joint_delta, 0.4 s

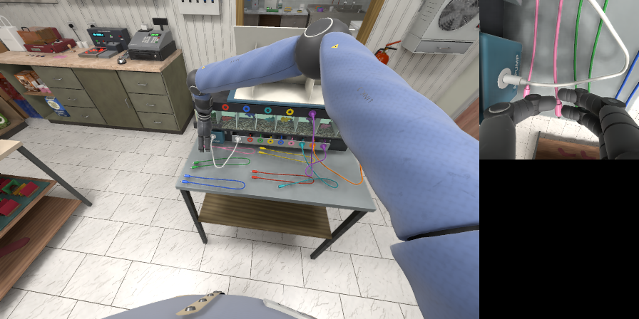R joints 100 -8 -118 71 -59 22 -18, 794 276 63, -5 10 -99, -98 -19 3, 3, tips 0 -16 158, 15 6 160, -15 14 160. Torso joints 741. Base. Camera 138 10 707, 67 9 -73, 13 -99 0

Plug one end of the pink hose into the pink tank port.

R557575549623469485584497t500510494i500491495m500490495
